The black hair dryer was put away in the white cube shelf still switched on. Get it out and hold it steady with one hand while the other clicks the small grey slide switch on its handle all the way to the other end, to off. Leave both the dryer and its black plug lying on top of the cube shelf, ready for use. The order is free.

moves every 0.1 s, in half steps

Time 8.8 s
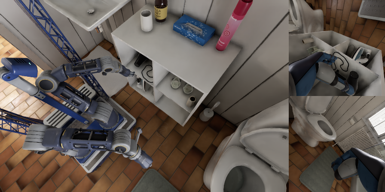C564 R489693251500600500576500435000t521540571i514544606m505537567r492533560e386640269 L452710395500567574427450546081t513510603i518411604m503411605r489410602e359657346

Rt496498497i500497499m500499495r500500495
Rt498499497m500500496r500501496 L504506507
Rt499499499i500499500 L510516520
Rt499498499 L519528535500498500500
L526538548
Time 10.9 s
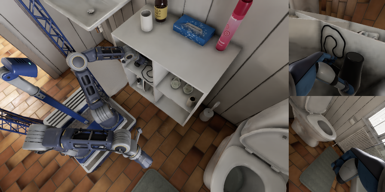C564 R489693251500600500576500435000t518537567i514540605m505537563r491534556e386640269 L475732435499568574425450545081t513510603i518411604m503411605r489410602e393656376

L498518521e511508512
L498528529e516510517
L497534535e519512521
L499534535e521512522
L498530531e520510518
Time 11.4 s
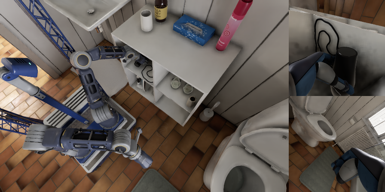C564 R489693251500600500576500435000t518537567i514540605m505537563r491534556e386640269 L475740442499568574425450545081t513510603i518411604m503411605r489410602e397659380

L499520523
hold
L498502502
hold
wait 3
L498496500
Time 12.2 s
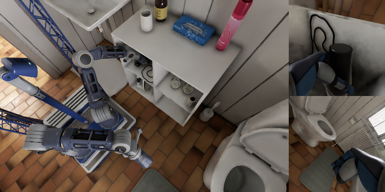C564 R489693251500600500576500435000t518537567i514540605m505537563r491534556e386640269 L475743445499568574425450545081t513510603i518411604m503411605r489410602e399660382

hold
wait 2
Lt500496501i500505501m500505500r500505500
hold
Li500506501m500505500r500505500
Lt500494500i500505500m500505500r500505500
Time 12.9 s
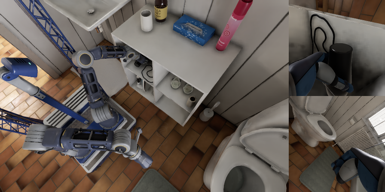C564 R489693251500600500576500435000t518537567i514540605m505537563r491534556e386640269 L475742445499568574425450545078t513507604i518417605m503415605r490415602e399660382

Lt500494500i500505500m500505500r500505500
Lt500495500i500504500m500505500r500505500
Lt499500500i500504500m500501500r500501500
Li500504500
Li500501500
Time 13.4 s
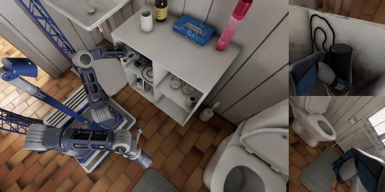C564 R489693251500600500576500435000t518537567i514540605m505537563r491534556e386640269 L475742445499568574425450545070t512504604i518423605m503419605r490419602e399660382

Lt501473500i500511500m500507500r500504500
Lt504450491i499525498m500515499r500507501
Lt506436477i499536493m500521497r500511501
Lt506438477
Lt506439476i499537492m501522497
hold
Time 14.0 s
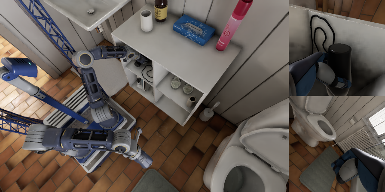C564 R489693251500600500576500435000t518537567i514540605m505537563r491534556e386640269 L475742445499567574426450545064t513498605i517424605m503420605r488419602e399660382

Lr502511500
hold
L498498500500498500500
L497486495
L494472489
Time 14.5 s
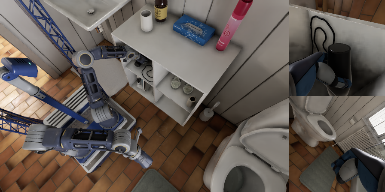C564 R489693251500600500576500435000t518537567i514540605m505537563r491534556e386640269 L474742445498567574425450544064t515498605i518424605m503420605r489420602e399659381

L493462487t503440476r501511500
L495460487
L498472490
L499486496
hold
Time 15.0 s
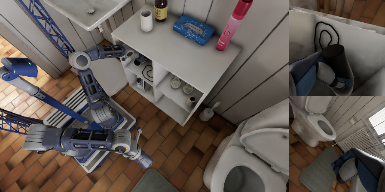C564 R489693251500600500576500435000t518537567i514540605m505537563r491534556e386640269 L473735442498568574426450544064t514498605i518423605m504420605r489421602e396657378

hold
R500498508502494498500 L489492484502502498500
R501496516501486494500 L476486464502506498500
R503494524502476491500 L464480444502508498500
R504494532504470489500 L458478433500510498500t502440477i499539492m500523497r501511500
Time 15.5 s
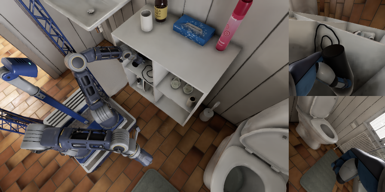C564 R489693254503600501582498442000t518537567i514540605m505537563r491534556e384639270 L469733436501567574427450546064t514498605i518423605m504420605r489421602e391654372

R505494536504466489500 L455476428500510498500
R506492538503464487500 L452476426500510498500
R508494537503462487500 L452476424500510498500
R506492540505462487500 L454476424500512498500
R506494540505462487500 L455472421500516498500
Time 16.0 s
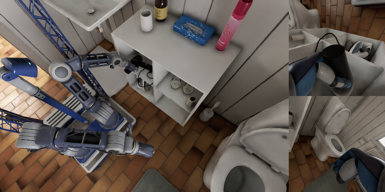C564 R492691264513599508595490472000t518537567i514540605m505537563r491534556e380639271 L457727416508567573432450553064t513498605i518423605m503420605r489421602e375651355

R508494537503464487500 L461468418502520498500
R508494537503464487500 L471462416502526498500
R506492540503462487500 L481456418501532496500
R506492538503462487500 L491454424499536496500e431554494
R508494539506462489500 L500456429499538496500
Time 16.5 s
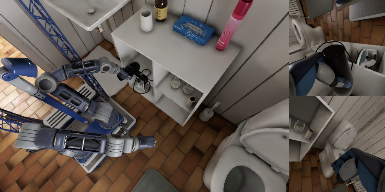C564 R494690275520597517598479504000t518537567i514540605m505537563r491534556e380639270 L451718394527566570446450568064t513498605i518423605m503420605r489421602e354661346

R508494539506462489500 L510456431501538494500
R508492537503462487500 L519458431501538494500
R508492537503462485500 L529462433499538496500
R508494539505462487500 L540466435499538496500
R508494539505462487500 L554470434499538496500
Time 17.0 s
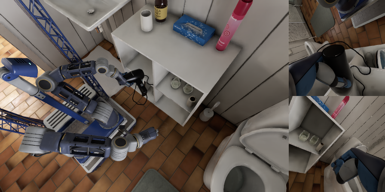C564 R497688285523593528588467536000t518537567i514540605m505537563r491534556e385640266 L458708375551565556471451582064t513498605i518423605m503420605r489421602e350669354

R508494537503462487500 L566474433499538496500
R508494537503462487500 L575476436499536496500
R508494537506464489500 L579480439501534494500
R508494539506464489500 L578482443501532496500e577460529
R508494539503462487500 L570484451499530496500e573458509
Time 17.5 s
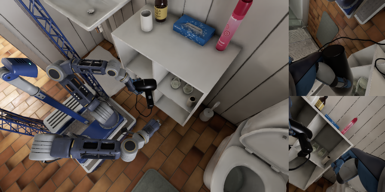C564 R499687295522589540567456561000t518537567i514540605m505537563r491534556e394643260 L478703358568563538498451587064t513498605i518424605m503420605r489421602e367661367

R508494539503462487500 L554486462499522496500e557466499
R510494537505464487500 L536490474499514496500e539482500
R510494537505464487500 L516492487498508498500e519492504
R508494537504464489500 Le505500505
R508494537504464489500 L498496500
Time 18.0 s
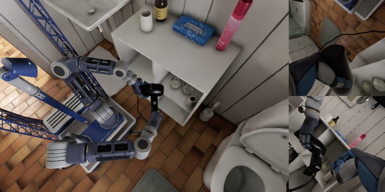C564 R502685306517585550537448577000t518537567i514540605m505537563r491534556e407649255 L487701351572563528509451587064t513498605i518424605m503420605r489421602e377656367

R506494531504468489500
R505496525502476491500
R504496518501484496500
R500498510502492498500
R498498502 L498496500498500498500
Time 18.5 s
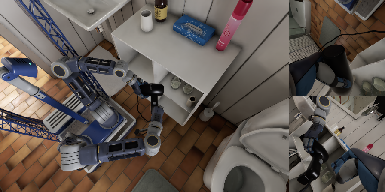C564 R503685312512583554518444581000t518537567i514540605m505537563r491534556e416655254 L487701351572563529509451587064t513498605i518424605m503420605r489421602e377656367

hold
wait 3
R498496500
hold
hold
hold
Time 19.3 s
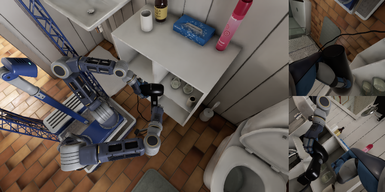C564 R503684312512583554518444581000t518537567i514540605m505537563r491534556e416655254 L487701351572563528509451587064t513498605i518424605m503420605r489421602e377656367

R494512511
R490526522
R490536529
R490536531
R492532528
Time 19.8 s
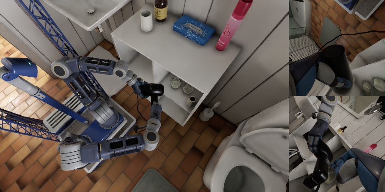C564 R501692318512583555518444581000t518537567i514540605m505537563r491534556e416654254 L487701351572563528509451587064t513498605i518424605m503420605r489421602e377656367

R495526524
R498518521
R500510520
R502502522
R504500522
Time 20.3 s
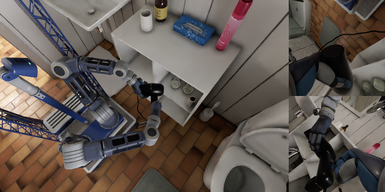C564 R502696323512583554518444581000t518537567i515537603m505537563r491534556e418655255 L487701352572563529508451587064t513498605i518424605m504420606r490421602e377656367

R503500524
R499500527i499503501
R498500529i499506502
R498500529i499508503
R498500531t500501500
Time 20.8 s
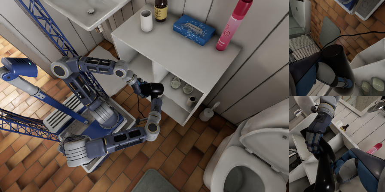C564 R503696328512583554518444581000t518536568i515535603m505537563r491534556e420656257 L487701352572563529508451587064t516499605i518424605m504421606r490423602e377656367

R498500531i498509503
R500502529i499508503 L499494494
R500502529i498509503 Lt499439476m501521496r501509500
R498502529i498509503
R499502525i498510503
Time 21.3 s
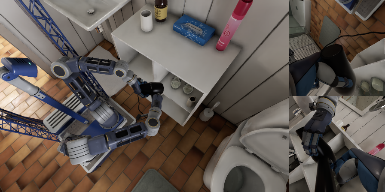C564 R504696334512583554518444581000t518537568i516534602m505537563r491534556e421657260 L487701352571563530507451587064t518500605i519425606m505422606r490425602e377656366

R496500521
R494500511i497514505 Lt496438477i498537492m499518497
R489498496i497515505
R485494478i497516505
R485486466i498513504 Lt494438476m500518497r501507500
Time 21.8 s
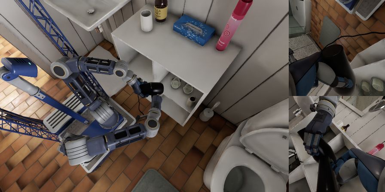C564 R502696331512583554518444581000t518537568i514541605m505537563r491534556e420656259 L487701352572563529507451587064t516500605i518425606m504422605r490425602e377656366

R488476462i498512503
R495460458i498510502
R501448457i500498500
R503452463i501494499 Lt510440478i498536492m499522496r501512501
R503462473i501492498 Lt513440479i498535492m499522497r500512501
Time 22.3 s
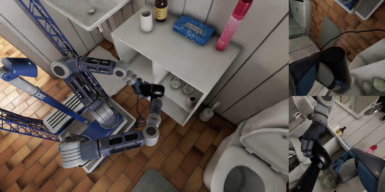C564 R502686321512583554518444581000t518537568i514545606m505537563r491534556e416654256 L487701351572563528508451587063t500498603i520426606m505420605r491419602e377656367

R501478485i501494498 Lt515441479
Lt516441478
Lt516440478r499512501
R498498500 Lt515440478
Lt515440478i496536492
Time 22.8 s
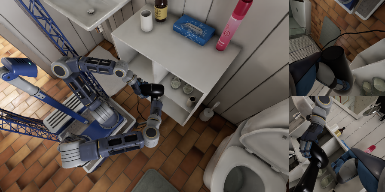C564 R502684320512583554518444581000t518537568i515540604m505537563r491534556e416654256 L487701351573563528509451587063t509499604i520426606m505421606r491421602e377656367

hold
hold
hold
hold
hold
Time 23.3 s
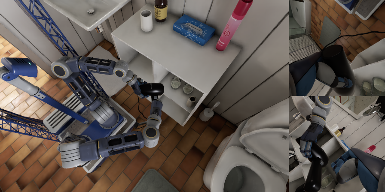C564 R502684320512583554518444581000t518537568i515540604m505537563r491534556e416654256 L487701351572563528509451587063t517499605i518425606m504422606r490424603e377656367

R492496473
R486494442
R480492414
R476492401 L498492500
R474490393 L498476498500498498500
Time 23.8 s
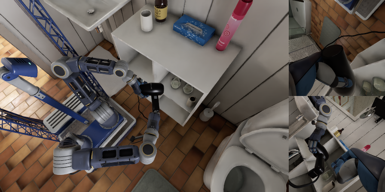C564 R498683300512583554518444581000t518537568i515540604m505537563r491534556e411652251 L487700351572563528508451587063t517499605i518425606m504422606r490424603e377656367

R476490395 L497452496499494496500t502439476m500520496
R480492412 L497426495499492496500
R485494436 L496404493501490496500
R491496465 L494392493501488496500
L494386493501488496500
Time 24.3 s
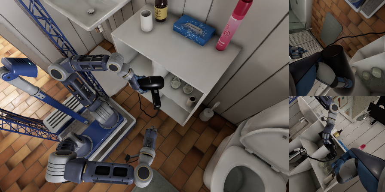C564 R494681283512583555518444581000t518537568i515540604m505537563r491534556e407652244 L486678350571561536500450586063t516499605i518425606m503422605r489424603e376653361

R498498500 L496384493501488496500t502439477
L501386494501486496500
L509390504501484496500
L520394518501482494500
L541412541501480494500e559470457
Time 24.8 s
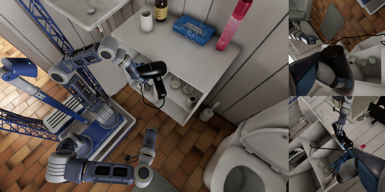C564 R494681283512583554518444581000t518537568i515540604m505537563r491534556e407652244 L489650352567558547486448584063t514499605i518425606m503422605r489423603e384646352

L559436559503478493500
L568464574505478493500
L571484577502478491500t503439477r502508500
L571496577502480491500
L568502574503482493500e588482441
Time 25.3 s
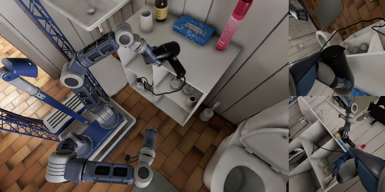C564 R494681283512583554518444581000t518537568i515540604m505537563r491534556e407652244 L508644371559554560468447579063t513499605i518425606m504421605r490423602e404640342

L558502566501486496500e606486409
L548498555503486493500e622498397
L545492548503488493500e619512425
L543504552501488494500e602518469
L543524548501490494500
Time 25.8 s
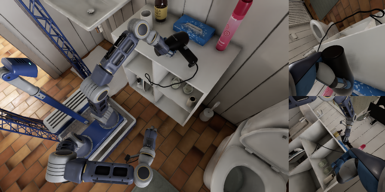C564 R494681283512583554518444581000t518537568i515540604m505537563r491534556e407652244 L521646385553551568458446573063t512499605i518425606m504421605r490422602e433640323

L534536538501490496500
L519538523
L506530509
L500514502
hold
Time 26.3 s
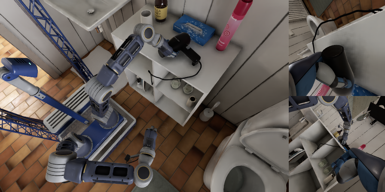C564 R494681283512583554518444581000t518537568i515540604m505537563r491534556e407652244 L525654389552550569455447572063t514499605i517425606m503422605r490423602e438642322

hold
hold
L498498500
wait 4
Lt499466496i500520499m501510500r500504500
Lt501500500i500501500m500501500r500501500
Lt500502500i500498500m500498500r500498500
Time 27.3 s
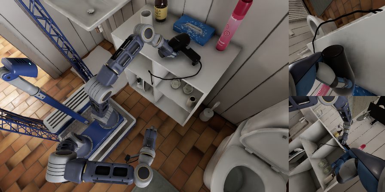C564 R494681283512583554518444581000t518537568i515540604m505537563r491534556e407652244 L525654389552550569455447572065t516500605i518424606m503421605r490423602e438642322

Lt499503499i499496500m500496500r500495500
Lt499510498i499490499m500490500r500488500
L498498500502500502500t498512498i500489499m500490500r500491500
Lt498505500m500494500r500496500
Lt498497501i501500500m500502500r500503500
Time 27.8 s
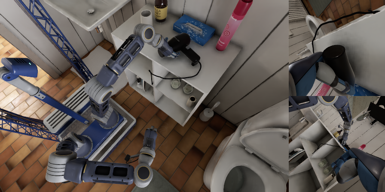C564 R494681283512583554518444581000t518537568i515540604m505537563r491534556e407652244 L525654389551550570456446571081t514512603i517412604m503410605r490413603e438642322

Lt499494502i501505501m500506500
Lt500495501
hold
Lt500484502i500502500m500503500r500503500
Lt501468501i499512501m500507500
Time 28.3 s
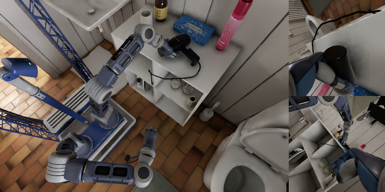C564 R494681283512583554518444581000t518537568i515540604m505537563r491534556e407652244 L525654389551550570456446571073t513503605i518420607m503417605r490416603e438642322

L498500502t501463499i499515501m500509500
Lt501474500i500510501m500504500e486496511
Lt501481500i500507501r500502500e478494521
Lt502487500i500504500m501501500e478494521
Lt502491501i500501500m501499500e481496518
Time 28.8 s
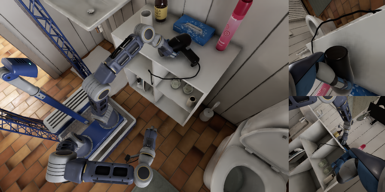C564 R494681283512583554518444581000t518537568i515540604m505537563r491534556e407652244 L525654390551550570456446571068t512501605i518421607m503420605r490420602e434641325

Lt502494501i500499500m500498500
Lt502496501i500498499e487498515
Lt502498500i500498499m500498500
Lt501499500e487498515
hold
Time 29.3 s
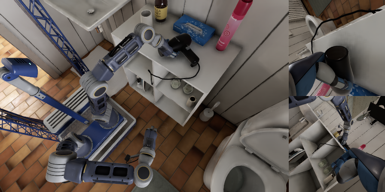C564 R494681283512583554518444581000t518537568i515540604m505537563r491534556e407652244 L525654390551550570456446571071t513502605i517420607m503418605r490420602e431640329

L498496500i500498499e488498513
Lt500499500e490498512
L493486495t500499500i500498500
L487470486t500501500i500499500
L483454477t500503500i500498499m500497500r500497500
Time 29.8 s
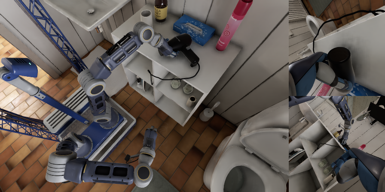C564 R494681283512583554518444581000t518537568i515540604m505537563r491534556e407652244 L524651388551550570456446571071t514502605i517419607m503417605r490420602e428640331

L480446473t499506499i500497499m500496500r500493500
L476444472i500496499r500493500
L472442473i500494499m500498500
L454450487
L429464504i500497499
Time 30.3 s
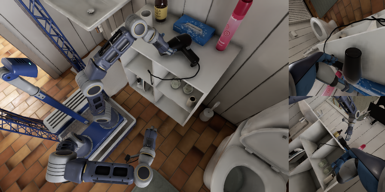C564 R494681283512583554518444581000t518537568i515540604m505537563r491534556e407652244 L516637382551550570456446571080t513508604i517416606m503413605r490413603e425639330

L411482522i500497499
L401496533
L398504539
L396506540498498498500
L397512537495496497500
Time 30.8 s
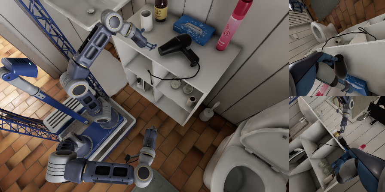C564 R494681283512583554518444581000t518537568i515540604m505537563r491534556e407652244 L491636390551550570455446571081t513508604i517415606m503413605r490413603e407638329

L399522533493492497500e437504482
L407540525489486494500e434508477
L418554517482480491500e429512474
L434562505477478488500e433514473
L451566498477476486500e446514466
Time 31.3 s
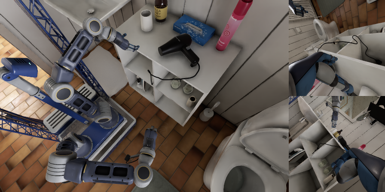C564 R494681283512583555518444581000t518537568i515540604m505537563r491534556e407652244 L468648396546555570442459570081t513508604i517415606m503413605r490413603e389640323

L460566492477474486500e463512459
L463566491477474488500e475510456
L464566493475474489500e479510459
L464566493475474487500e482512463
L464566493477476486500e481512465
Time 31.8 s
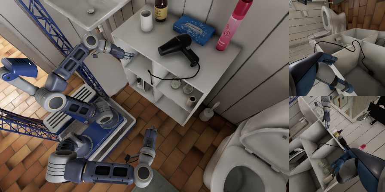C564 R494681283512583554518444581000t518537568i515540604m505537563r491534556e407652244 L458666394536565566422482560081t513508604i517415605m503413605r490413603e381643312

L463566491477476488500e479512470
L464566493475474489500e488510470
L467566497475474487500e492508473
L476568503477476486500e497504484
L486568509477476488500
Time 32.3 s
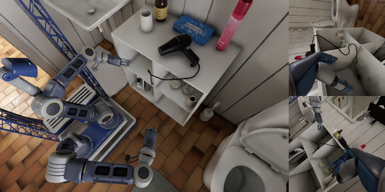C564 R494681283512583554518444581000t518537568i515540604m505537563r491534556e407652244 L450684392530575559410503542081t513508604i517415605m503413605r490413603e378646305

L500568520477474488500
L512568530477474486500
L528570539477476486500
L541570549477476488500e555474568
L550570555477474488500e579472578
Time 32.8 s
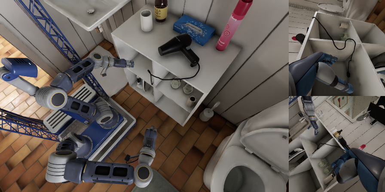C564 R494681283512583554518444581000t518537568i515540604m505537563r491534556e407652244 L455703400527583548404521518081t513508604i517415605m503413605r490413603e385642316

L555570558477474486500e606474578
L552566557479476488500
L548560554482478489500
L539546543486482491500
L529532531490488492500
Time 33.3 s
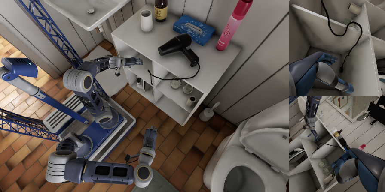C564 R494681283512583554518444581000t518537568i515540604m505537563r491534556e407652244 L468721414526589537405531493081t513508604i517415605m503413605r490413603e415638334

L516518517493494495500
hold
hold
hold
hold
